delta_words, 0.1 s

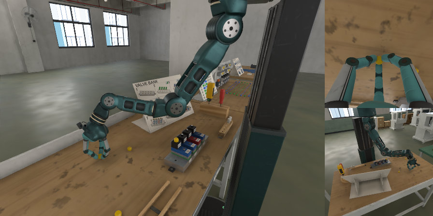R -266 454 573, 0 100 0, 83 0 56, 15, tips 0 -15 152, 14 8 152, -14 8 152. Base. Camera 493, 0 38 93, 100 -1 0

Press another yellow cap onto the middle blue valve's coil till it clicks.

R right 0 close 15t500508496i490494494m510494494 B495500500
